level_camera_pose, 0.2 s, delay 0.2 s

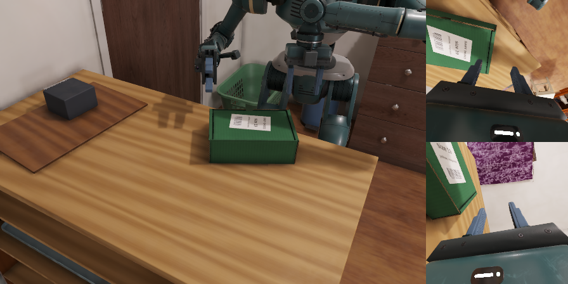R -7 486 960, 0 1 -100, -1 -100 -1, 50. L 250 479 893, -1 99 -17, 100 0 -3, 63. Base. Camera 653, 1 59 80, 100 -1 0
R498621490500501400499400499050 L563620473499599483600500497063 B500500500

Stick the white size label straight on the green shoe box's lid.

R498621490499501400499400499050 L541628468499600490600501491066
